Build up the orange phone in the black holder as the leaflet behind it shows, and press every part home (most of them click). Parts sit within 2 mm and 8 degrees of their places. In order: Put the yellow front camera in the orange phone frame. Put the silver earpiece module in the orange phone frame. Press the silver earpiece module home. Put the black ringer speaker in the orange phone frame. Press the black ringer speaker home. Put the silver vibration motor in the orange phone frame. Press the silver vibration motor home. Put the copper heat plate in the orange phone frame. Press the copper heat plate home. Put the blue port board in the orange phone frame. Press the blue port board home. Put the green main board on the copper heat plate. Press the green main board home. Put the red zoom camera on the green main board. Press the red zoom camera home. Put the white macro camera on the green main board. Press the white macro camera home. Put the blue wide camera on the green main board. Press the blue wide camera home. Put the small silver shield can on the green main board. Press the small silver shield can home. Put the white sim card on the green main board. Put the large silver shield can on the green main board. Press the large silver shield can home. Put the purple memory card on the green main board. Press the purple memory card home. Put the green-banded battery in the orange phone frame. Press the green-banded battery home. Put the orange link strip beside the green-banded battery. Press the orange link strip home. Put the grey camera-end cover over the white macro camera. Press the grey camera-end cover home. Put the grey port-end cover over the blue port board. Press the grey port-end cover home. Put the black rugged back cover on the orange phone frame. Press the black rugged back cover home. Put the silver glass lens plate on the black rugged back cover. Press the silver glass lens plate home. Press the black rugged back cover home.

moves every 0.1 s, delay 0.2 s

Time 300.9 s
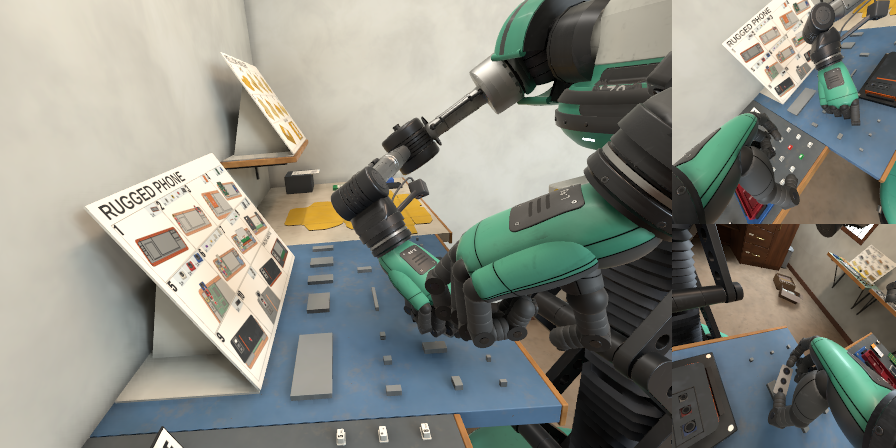C519 R532580362512599508557500418025t516519607i516574608m506544567r490541559l479541553e541528453 L532546312507599514590500455036t515488612i515418613m507457575r490460566l479461560e624533275

R501500510500520499500e508497526
R502500509500520499500
R502500509500520500500
R502499509500519500500
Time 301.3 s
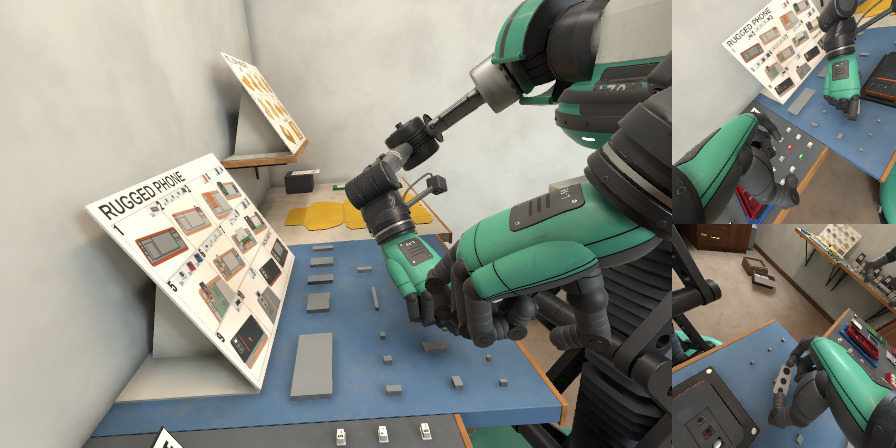C519 R533580366514599505532500405025t516519607i516574608m506544567r490541559l479541553e544528464 L532546312507599514590500455036t515488612i515418613m507457575r490460566l479461560e624533275

R502499509500519500500
R502499509500520500500
R502499509499520500500
R502500509499520499500
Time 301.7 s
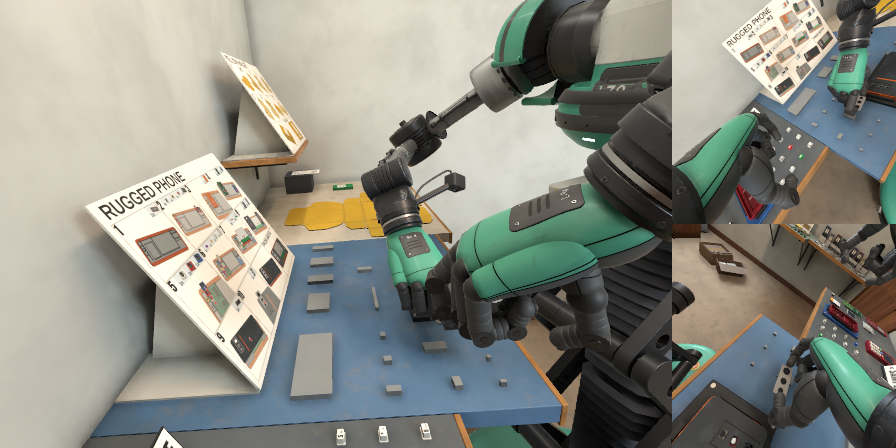C519 R534580369515599501505500400025t516519607i516574608m506544567r490541559l479541553e548527472 L532546312507599514590500455036t515488612i515418613m507457575r490460566l479461560e624533275

R502500509500519499500
R502499509500520500500
R502499510500520500500
R503500510500520500500
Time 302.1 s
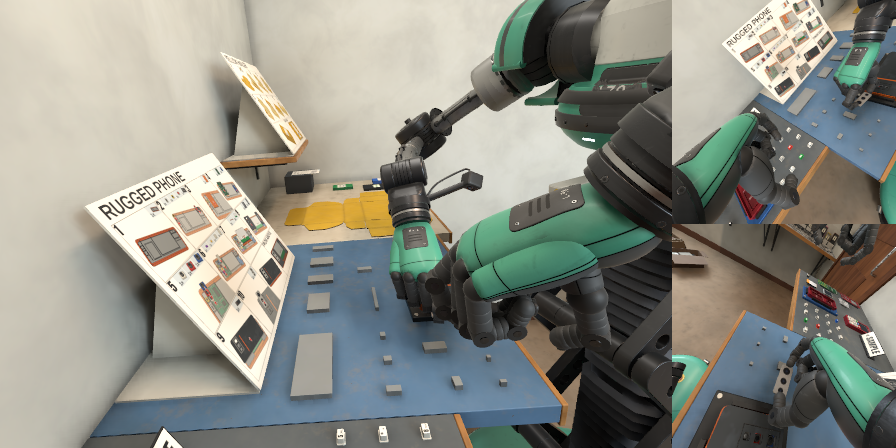C519 R534580373515599497477500403025t516519607i516574608m506544567r490541559l479541553e553527479 L532546312507599514590500455036t515488612i515418613m507457575r490460566l479461560e624533275

R502500509500519499500
R502500509500520499500
R502499509500520500500
R502499509501520500500
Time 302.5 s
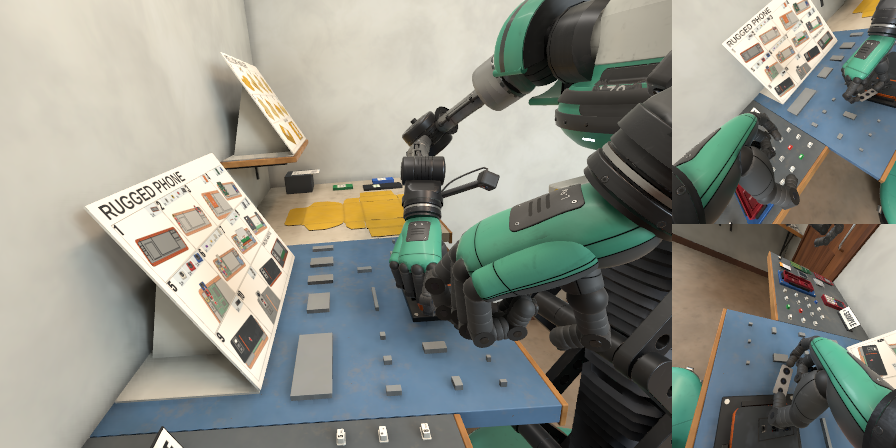C519 R535580376514599492451500413025t516519607i516574608m506544567r490541559l479541553e559527484 L532546312507599514590500455036t515488612i515418613m507457575r490460566l479461560e624533275

R502499509501520500500
R502500509500520500500e509504503
R503500509500520499500
R503500509500519499500
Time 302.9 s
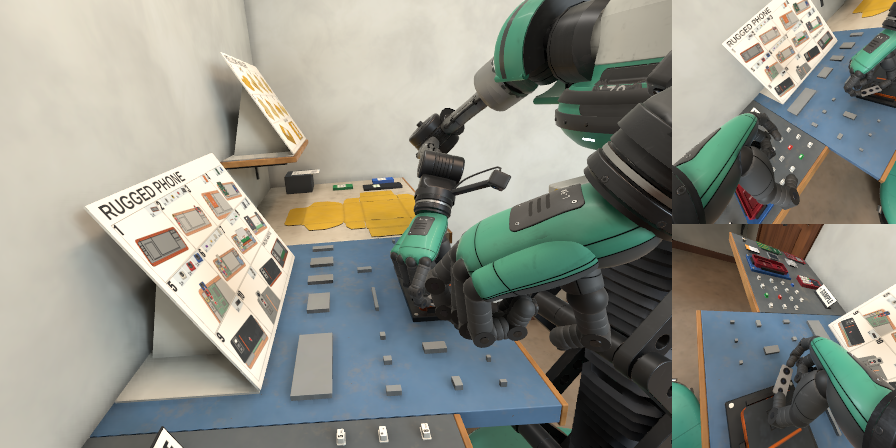C519 R535579380511599489428501430025t516519607i516574608m506544567r490541559l479541553e563529486 L532546312507599514590500455036t515488612i515418613m507457575r490460566l479461560e624533275

R503500508500519500500
R502500509500520500500
R502500509500520500500
R502500509501520500500
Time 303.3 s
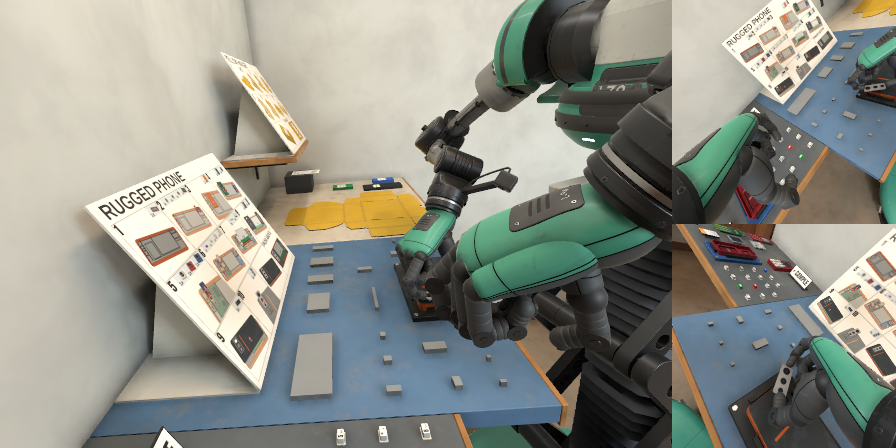C519 R536579384508599486412501453025t516519607i516574608m506544567r490541559l479541553e567532487 L532546312507599514590500455036t515488612i515418613m507457575r490460566l479461560e624533275

R502500508501520500500
R503501508500520499500
R502503508500520499500e506511491
R502504506500518500500e504511490
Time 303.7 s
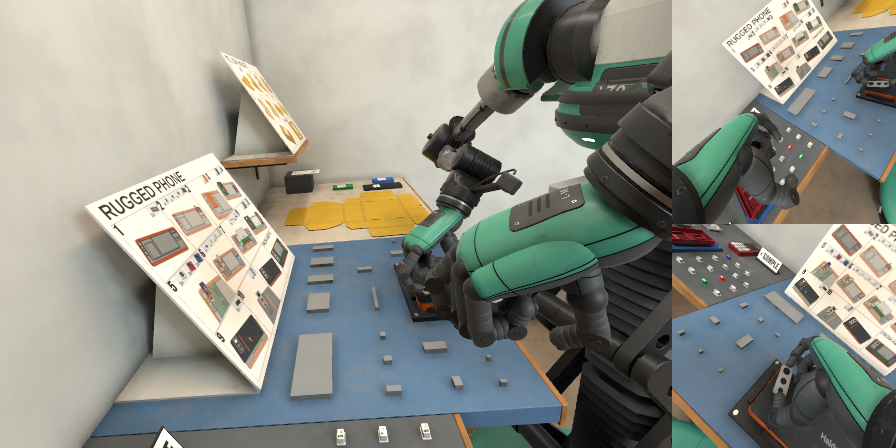C519 R537579387504599484402501480025t516519607i516574608m506544567r490541559l479541553e571537484 L532546312507599514590500455036t515488612i515418613m507457575r490460566l479461560e624533275

R501503503501511500500
hold
R500500500500501500500
hold
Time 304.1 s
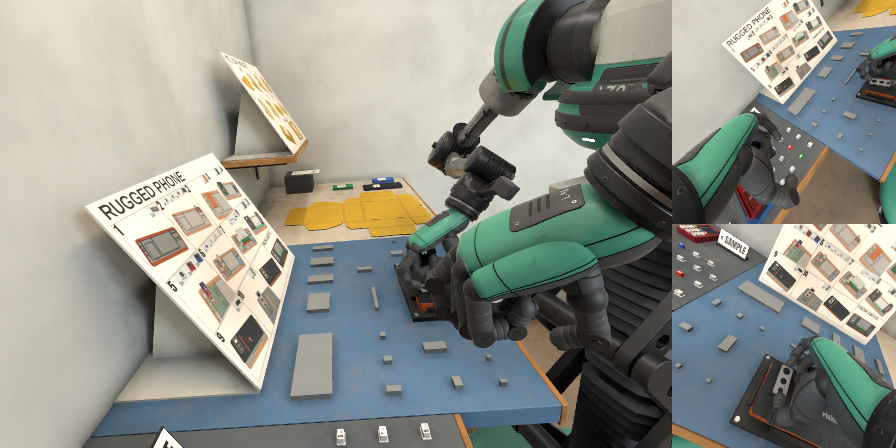C519 R537581389501599484400501500025t516519607i516574608m506544567r490541559l479541553e572540482 L532546312507599514590500455036t515488612i515418613m507457575r490460566l479461560e624533275

hold
R501503500501500500500
R501506501502499501500
R501507501502499501500
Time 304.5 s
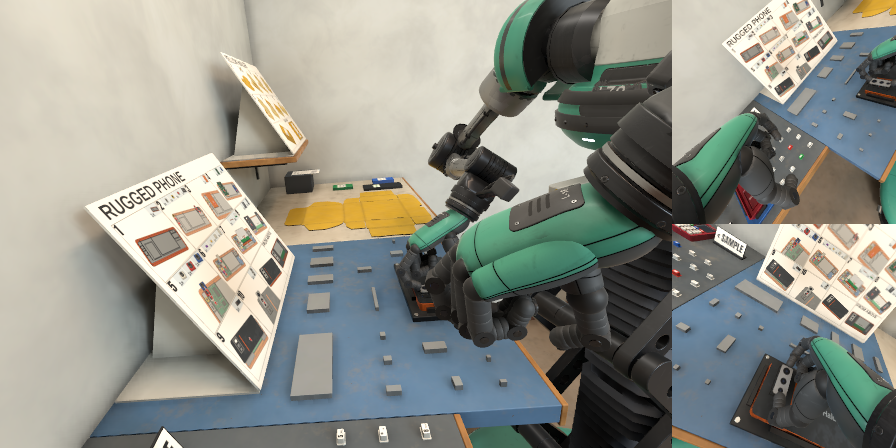C519 R537581389501599484400501501025t516519607i516574608m506544567r490541559l479541553e572540481 L532546312507599514590500455036t515488612i515418613m507457575r490460566l479461560e624533275

R500505501
hold
R500501500
hold
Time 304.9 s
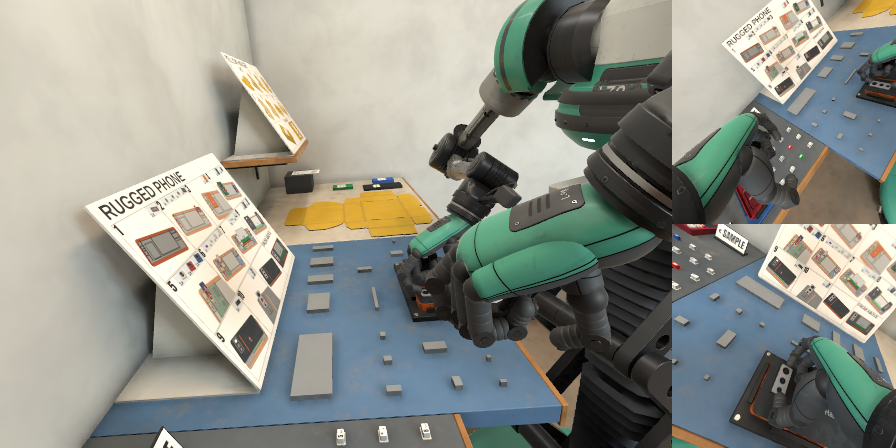C519 R537583390500599486400500500025t516519607i516574608m506544567r490541559l479541553e573541481 L532546312507599514590500455036t515488612i515418613m507457575r490460566l479461560e624533275

hold
R500501501501498500500
R500501501501497500500
hold
R500501501500499500500
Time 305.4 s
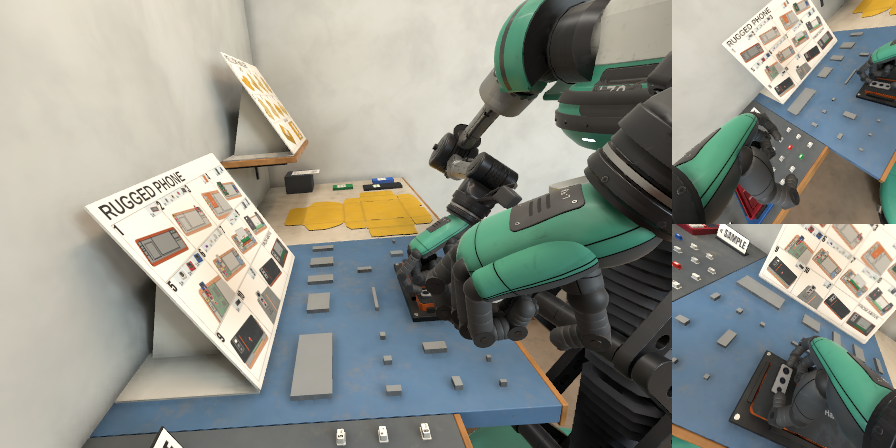C519 R537583390500599487400500498025t517519607i516574608m506544567r490541559l479541553e573540482 L532546312507599514590500455036t515488612i515418613m507457575r490460566l479461560e624533275

hold
hold
Ri500497499
Rt500501500i500499500
Rt500499500i500501500
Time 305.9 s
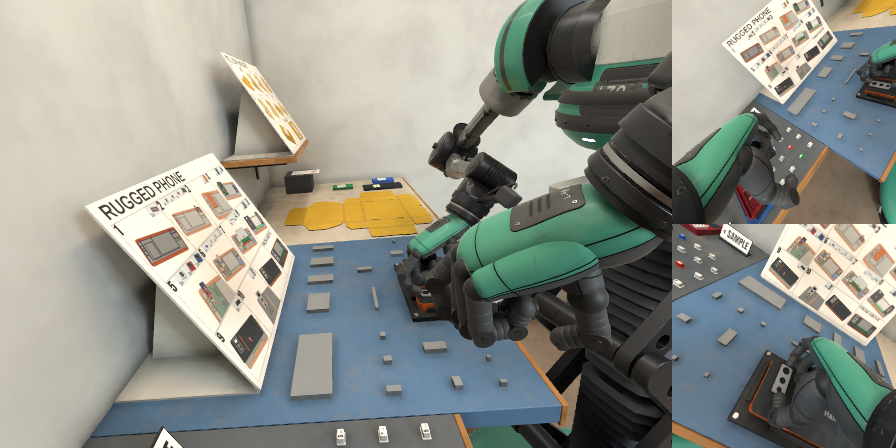C519 R537583390500599486400500497025t517519607i516574608m506544567r490541559l479541553e573540482 L532546312507599514590500455036t515488612i515418613m507457575r490460566l479461560e624533275

Rt500498500
Ri500503500
Rt499497501
Rt499497502
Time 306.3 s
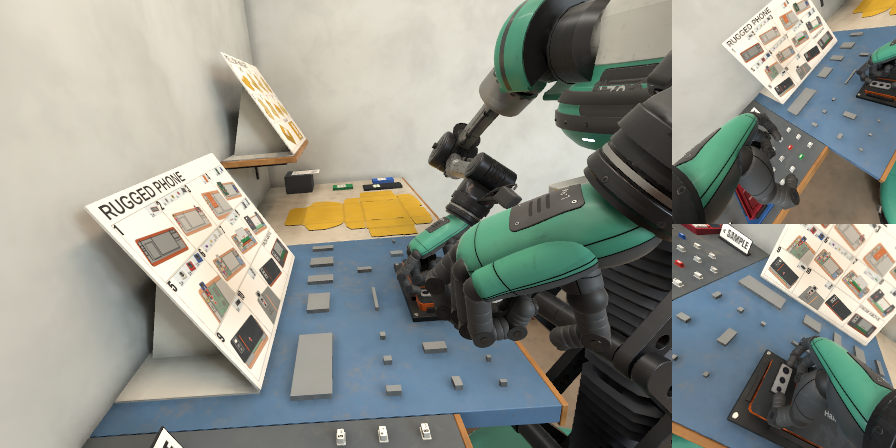C519 R537583390501599487400500497027t517518606i516576608m506544567r490541559l479541553e573540482 L532546312507599514590500455036t515488612i515418613m507457575r490460566l479461560e624533275

Rt499497502
Rt499496502
R500499500
R501497500
R501495500t499496501
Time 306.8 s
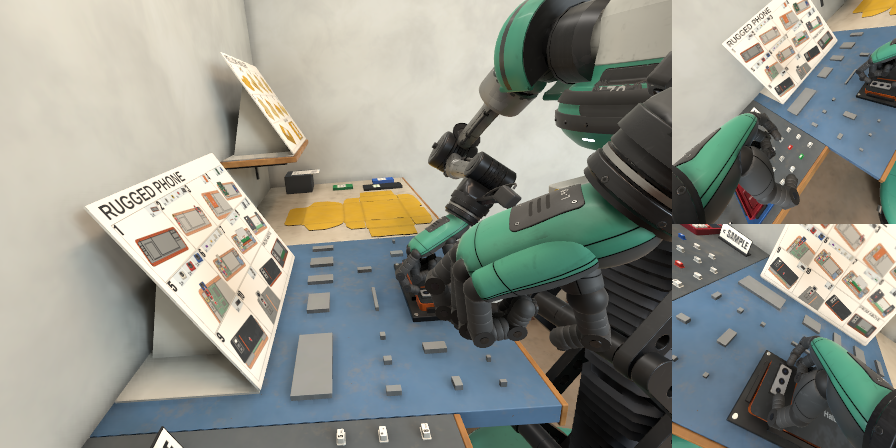C519 R537583390501599487400500497029t517516608i516577608m506544567r490541559l479541553e572540482 L532546312507599514590500455036t515488612i515418613m507457575r490460566l479461560e624533275

R500493500t500500499i500501500m500500503r500500502l500499502
R500494500t500502498m500500505r500499504l500499504
Rm500500506r500499504l500499504
Rr500500504l500499504
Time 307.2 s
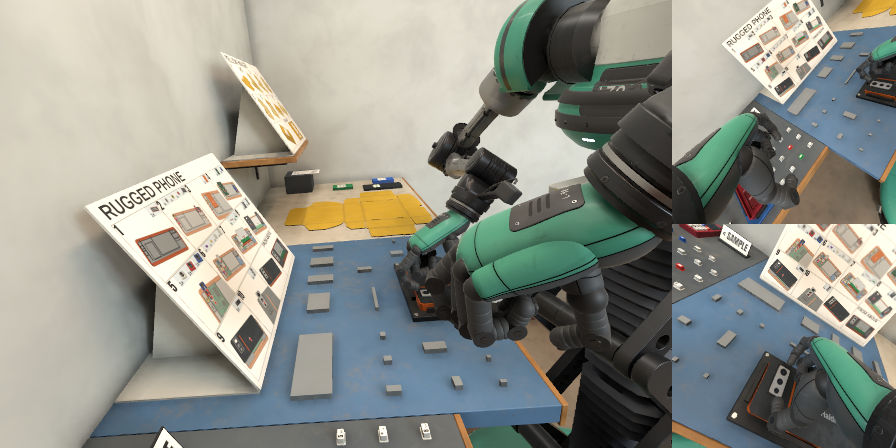C519 R537581390501599487400500497032t516514608i516578607m506544569r490541561l478540555e572540482 L532546312507599514590500455036t515488612i515418613m507457575r490460566l479461560e624533275

Rm500500503r500500502
R501500499500500499500t499497503i499503504r500500502
R506498499503500497500t499497504i499503505
R512497498507499494500t499497504
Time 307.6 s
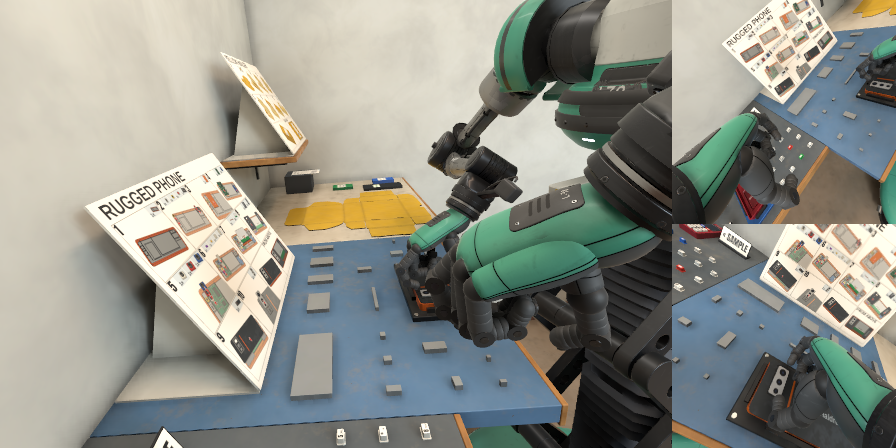C519 R538581390501599487400501497031t516515608i516579609m506544574r490540565l478539559e572540482 L532546312507599514590500455036t515488612i515418613m507457575r490460566l479461560e624533275

R516496498508499492500
R515497498508499492500
R512499499507500494500
R508501499506500495500
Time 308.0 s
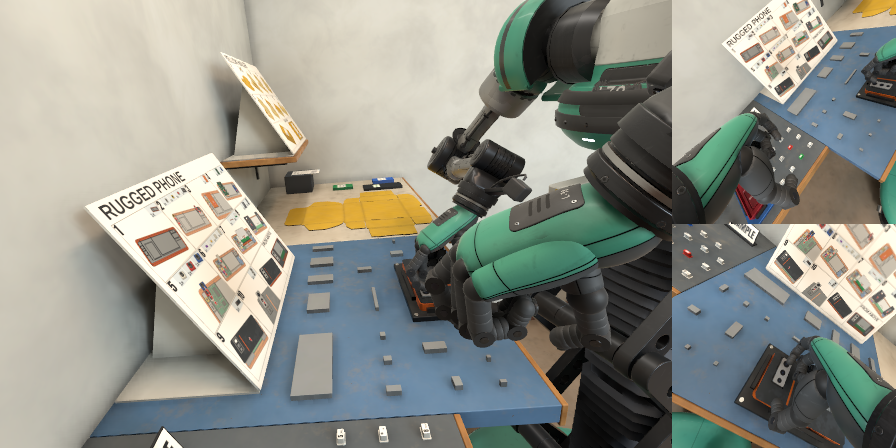C519 R543580390510599496401510497036t515512612i515581612m506544574r490540566l478539559e571543477 L532546312507599514590500455036t515488612i515418613m507457575r490460566l479461560e624533275

R504501500
hold
R500500500
hold
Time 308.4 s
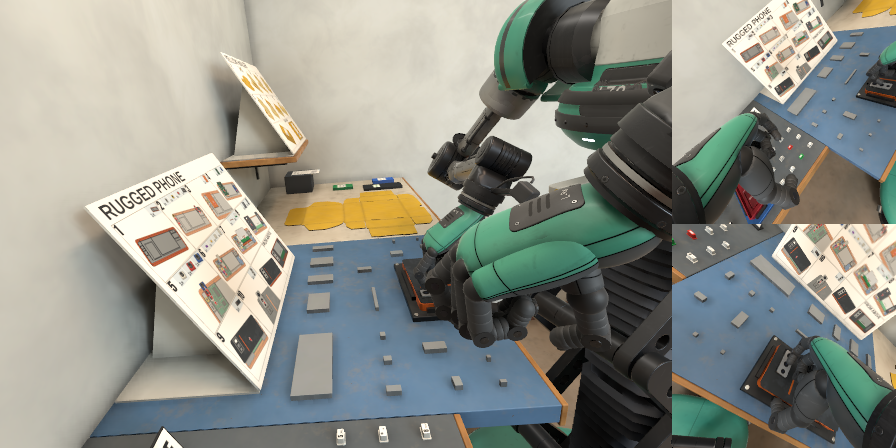C519 R546580390514599502401514497035t515512612i515581612m506544574r490540566l478539559e570545473 L532546312507599514590500455036t515488612i515418613m507457575r490460566l479461560e624533275

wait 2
R500501500
R500504500
R501507500
R501508500i500501501
R502508500
Ri500503502
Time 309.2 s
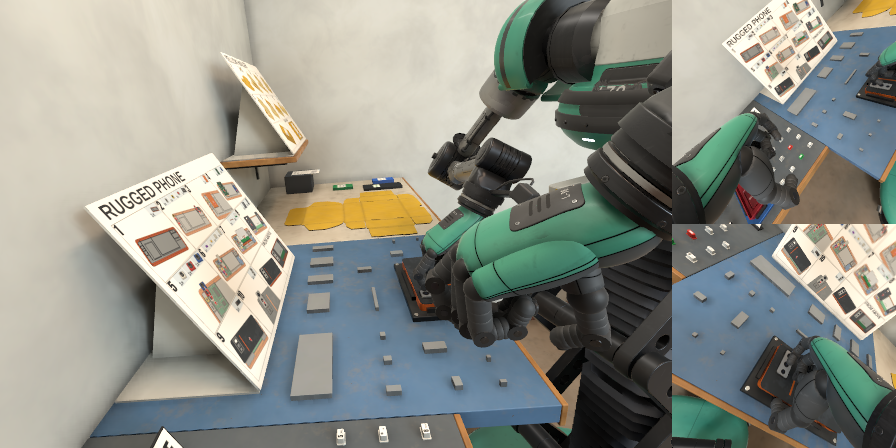C519 R545581390513599501401513497035t515512612i515580611m506544574r490540566l478539559e571545474 L532546312507599514590500455036t515488612i515418613m507457575r490460566l479461560e624533275

R502507501
R502508501i499504503
hold
R502508500i499505504
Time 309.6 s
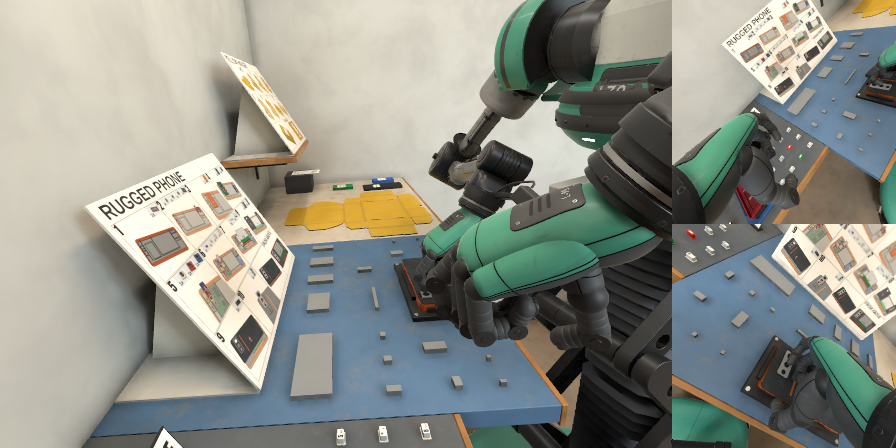C519 R545581390512599501401512497035t515512612i515580610m506544574r490540566l478539559e571545474 L532546312507599514590500455036t515488612i515418613m507457575r490460566l479461560e624533275

hold
Ri499506505
Ri499507505
Ri499508505
hold
R502505501i499509504
R502498501
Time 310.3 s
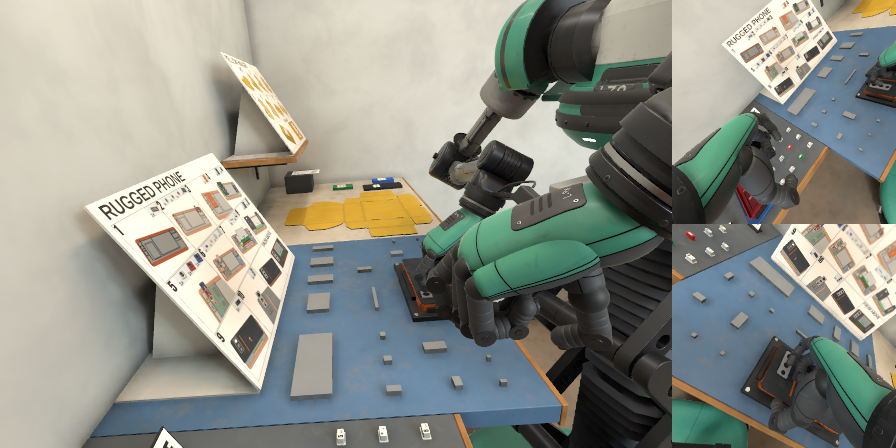C519 R545581390511599501401511497035t515512612i515579612m506544574r490540566l478539559e571545474 L532546312507599514590500455036t515488612i515418613m507457575r490460566l479461560e624533275

R501492501i500509504
R500488501
R500489500i500503500
Ri500495497
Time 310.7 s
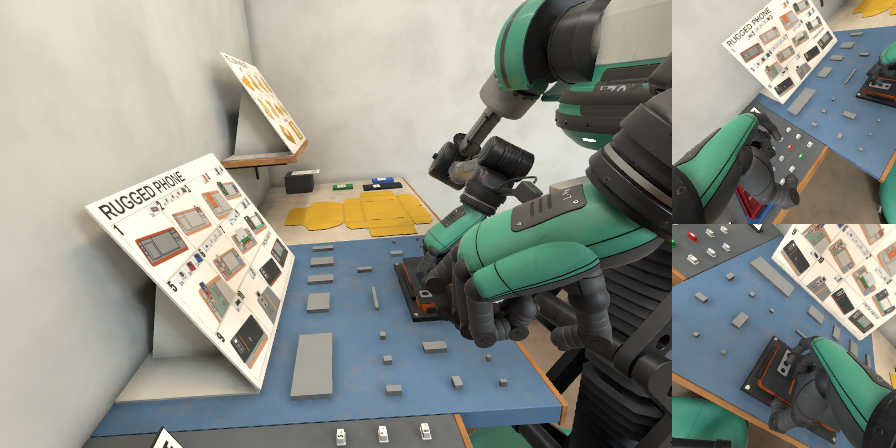C519 R546579390513599502401513497039t515512612i515588616m506544574r490540566l478539559e570545473 L532546312507599514590500455036t515488612i515418613m507457575r490460566l479461560e624533275

Ri500493497
hold
Ri500498499
Re505503499
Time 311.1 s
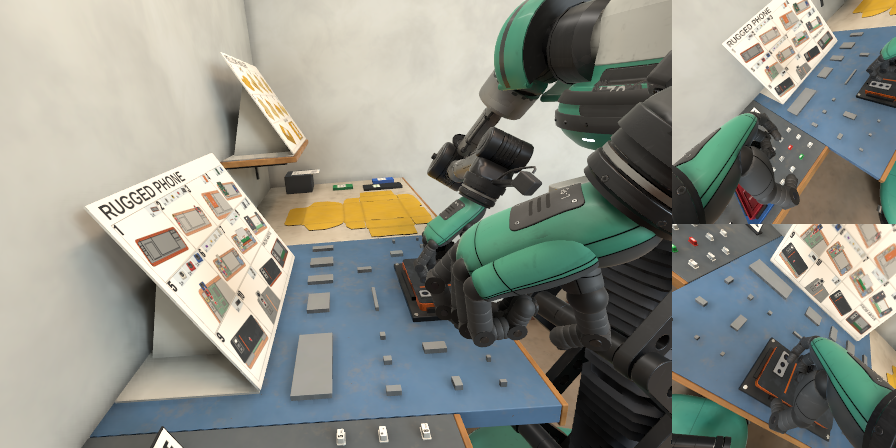C519 R546577390514599502401514497036t515512612i515583614m506544574r490540566l478539559e570545473 L532546312507599514590500455036t515488612i515418613m507457575r490460566l479461560e624533275

Re516510495
R500499500e526515491
Re531517489
R500500500e532516487
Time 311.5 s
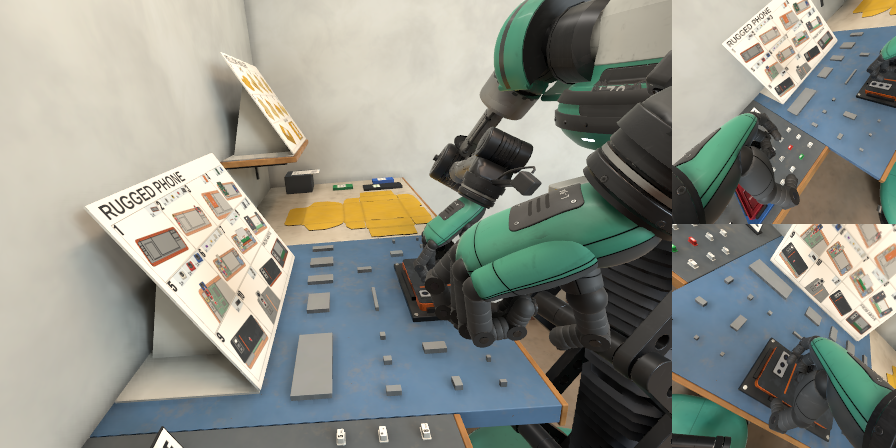C519 R546577390514599502401514497036t515512612i515582613m506544574r490540566l478539559e575548471 L532546312507599514590500455036t515488612i515418613m507457575r490460566l479461560e624533275

Re531515487
hold
R500500501
hold
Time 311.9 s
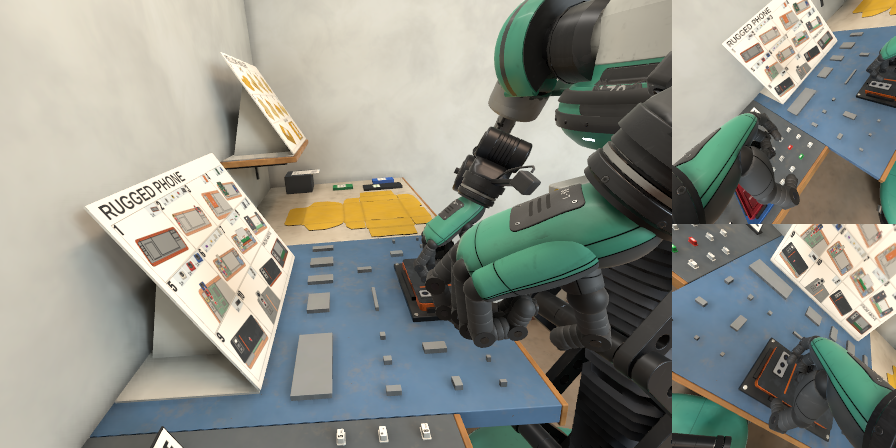C519 R546577390515599502401515497036t515512612i515582613m506544574r490540566l478539559e586554467 L532546312507599514590500455036t515488612i515418613m507457575r490460566l479461560e624533275

R500500500
hold
R501500502500502500500
R503500509500507500500
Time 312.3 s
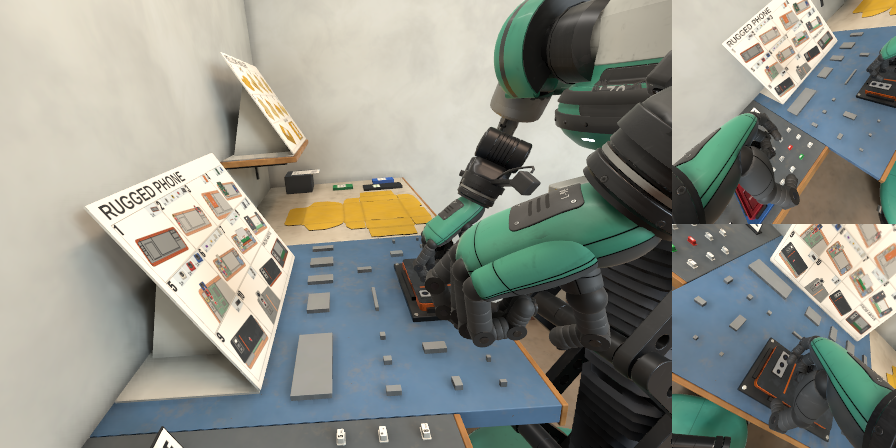C519 R546577390514599502401514497036t515512612i515582613m506544574r490540566l478539559e586554467 L532546312507599514590500455036t515488612i515418613m507457575r490460566l479461560e624533275

R504500517500513500500
R506501522500516500500
R506502523500517500500
R505504519501515500500
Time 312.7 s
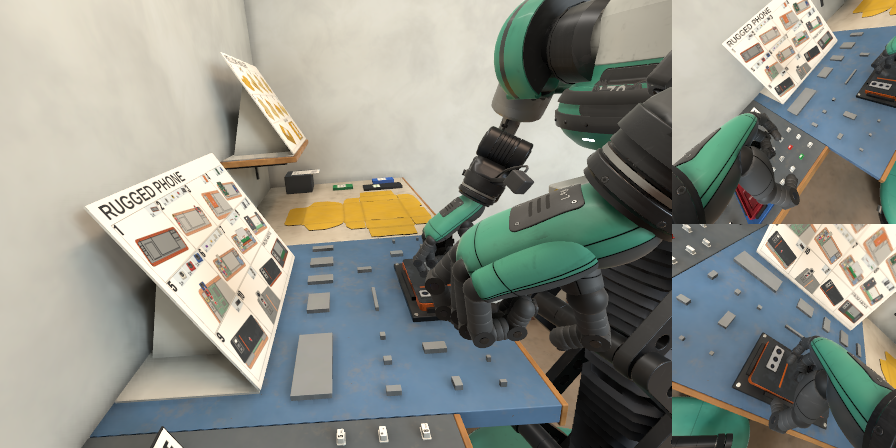C519 R547577395514599499402514512036t515512612i515582613m506544574r490540566l478539559e590553469 L532546312507599514590500455036t515488612i515418613m507457575r490460566l479461560e624533275

R503506514501513500500
R502508507501510500500
R501508503500507500500
hold
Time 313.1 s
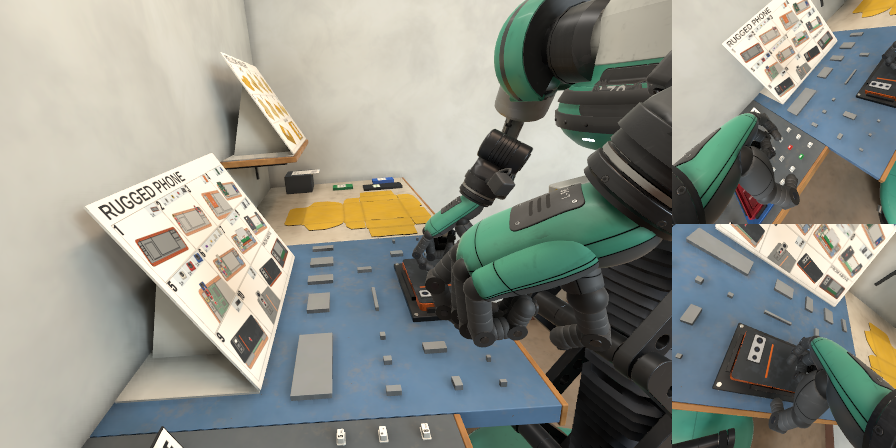C519 R549579402514599497406514530036t515512612i515582613m506544574r490540566l478539559e595553471 L532546312507599514590500455036t515488612i515418613m507457575r490460566l479461560e624533275

R500502500500501500500
hold
hold
hold
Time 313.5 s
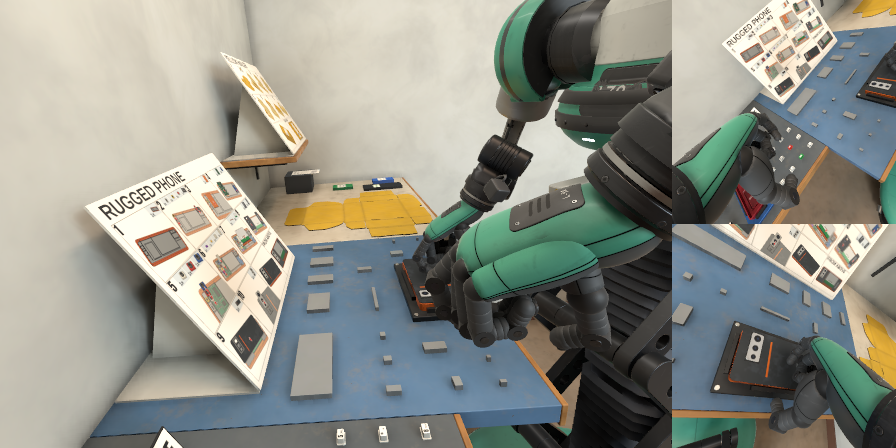C519 R548580402513599497407514533036t515512612i515582613m506544574r490540566l478539559e596553471 L532546312507599514590500455036t515488612i515418613m507457575r490460566l479461560e624533275

R501503500
R501506500
R500507501
R501508501
R501510500
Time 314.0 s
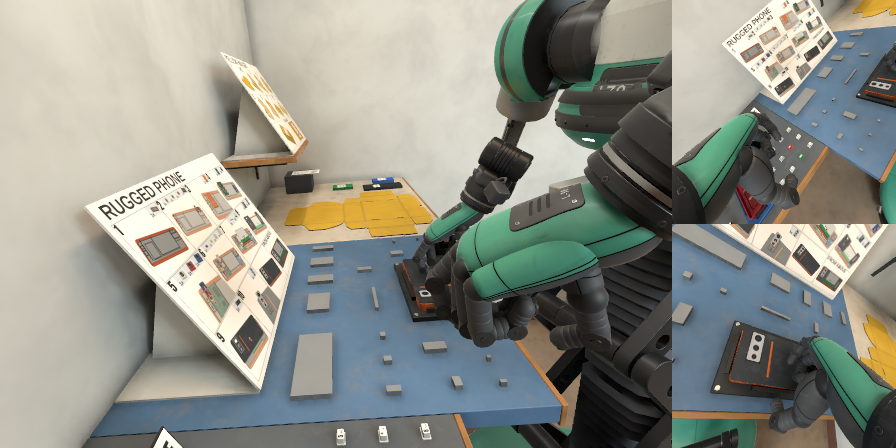C519 R548581402513599497407513533035t515512612i515581611m506544574r490540566l478539559e596553471 L532546312507599514590500455036t515488612i515418613m507457575r490460566l479461560e624533275

R502510500
R502510500i500502503
R502511499i500503504
R503512499i499504505
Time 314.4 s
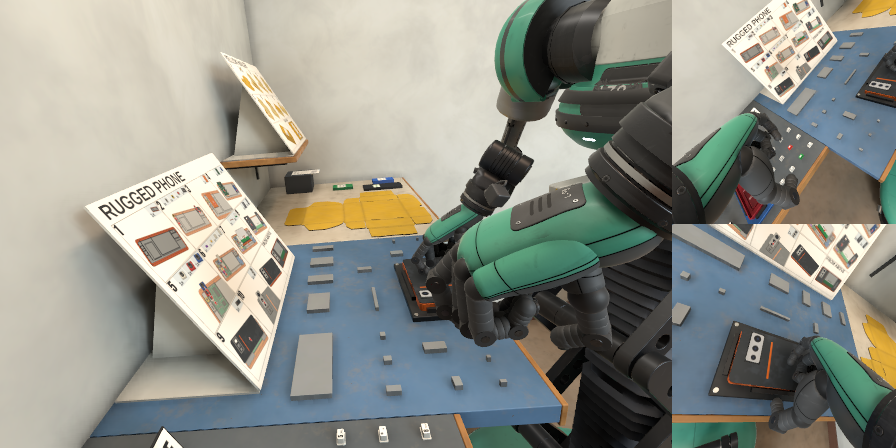C519 R548582402511599496406511533035t515512612i515579610m506544574r490540566l478539559e597553472 L532546312507599514590500455036t515488612i515418613m507457575r490460566l479461560e624533275

Ri499505506
Ri499506506
Ri499507506
Ri499508506
